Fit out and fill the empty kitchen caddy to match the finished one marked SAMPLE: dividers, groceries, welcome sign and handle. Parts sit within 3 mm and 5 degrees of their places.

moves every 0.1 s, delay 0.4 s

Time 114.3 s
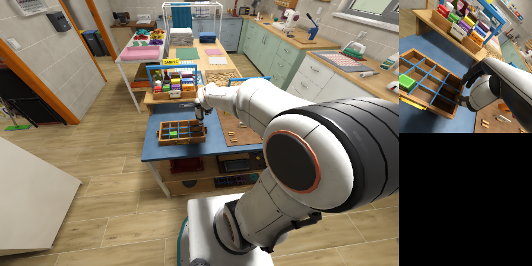C549 R506637396499600501492499600035t521538677i534594678m509595678r486557594l470556584e534529271

R551497518
R552497519500499499500
R551497519
R550498519
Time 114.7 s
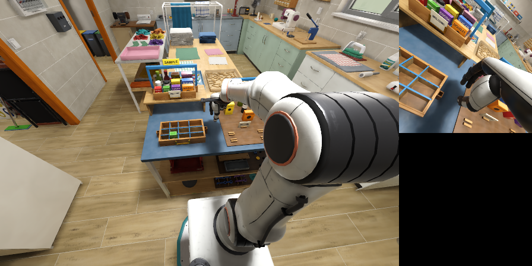C549 R527635404499600502492498600035t521538677i534594678m509595678r486557594l470556584e535530276

R550497518501500499500
R551497518
R551499519
R550501519
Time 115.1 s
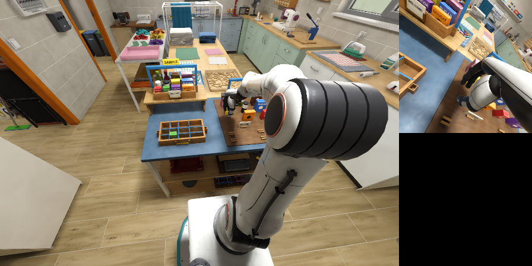C549 R550634412499600501491499600035t521538677i534594678m509595678r486557594l470556584e538531284

R547503517501500500500
R542506515
R530510511501500499500
R518511506
